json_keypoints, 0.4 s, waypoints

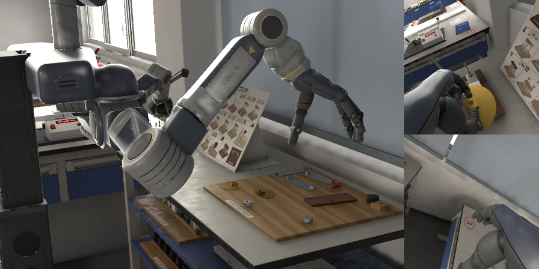R 401 -491 359, 0 0 -100, 97 -26 0, 96, tips 15 -12 123, 21 106 124, 4 106 125, -13 107 122, -28 104 102. L 512 664 157, 30 1 -95, 3 -100 0, 9, tips 18 -30 107, 18 -62 108, 7 -45 63, -10 -43 56, -22 -42 51. Base. Camera -241 -1439 651, 37 90 -24, 92 -39 -5
{"right": {"points": [401.2, -490.3, 479.3, 345.0, -475.6, 359.3, 457.1, -505.6, 359.3], "thumb": [15.0, -12.1, 123.1], "index": [21.1, 105.7, 124.2], "middle": [4.0, 106.3, 125.3], "ring": [-12.5, 106.7, 121.6], "little": [-28.1, 104.4, 102.2]}, "left": {"points": [476.1, 663.6, 271.7, 512.3, 650.2, 157.2, 511.4, 678.8, 157.2], "thumb": [18.3, -29.7, 106.9], "index": [18.4, -62.2, 108.5], "middle": [6.7, -44.6, 63.0], "ring": [-10.1, -43.1, 56.2], "little": [-22.0, -41.6, 51.3]}, "base": [0.0, 0.0, 0.000]}

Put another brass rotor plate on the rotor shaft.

{"right": {"points": [400.3, -490.1, 479.5, 344.9, -475.3, 359.3, 456.9, -505.2, 359.8], "thumb": [14.9, -12.0, 123.1]}, "left": {"points": [455.7, 748.5, 264.7, 492.6, 740.7, 150.3, 491.9, 760.7, 150.5], "thumb": [18.7, -36.6, 103.8], "index": [19.7, -53.3, 104.3], "middle": [6.7, -44.6, 63.5], "ring": [-10.3, -42.5, 56.4], "little": [-21.3, -41.5, 52.2]}, "base": [0.2, 0.4, 0.001]}
